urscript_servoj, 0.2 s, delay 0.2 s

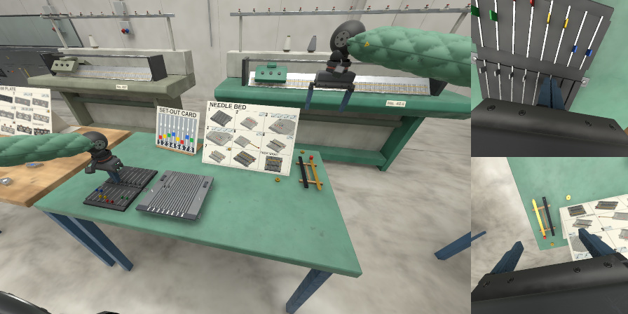R joints 108 41 -92 95 -76 98 -125, 803 -184 369, 0 0 -100, 0 100 0, 110. L joints -6 98 -14 107 92 -69 17, 579 688 34, 0 0 -100, -1 100 0, 1. Torso joints 667. Base. Head 12 37. Camera 147 22 590, 78 16 -60, 20 -98 0
servoj([1.8865, 0.7188, -1.6042, 1.6645, -1.3214, 1.7172, -2.1813]) # right
rq_move(0) # right
servoj([-0.1054, 1.7068, -0.2377, 1.8694, 1.5998, -1.1987, 0.2903]) # left
rq_move(253) # left
set_torso([0.667])
set_base([0.000, 0.000, 0.0000])
set_head([0.2018, 0.6390])

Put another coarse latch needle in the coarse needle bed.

servoj([-0.0649, 1.7426, -0.2571, 1.8924, 1.6344, -1.2068, 0.2988]) # left
rq_move(255) # left
set_base([0.000, 0.000, 0.0003])
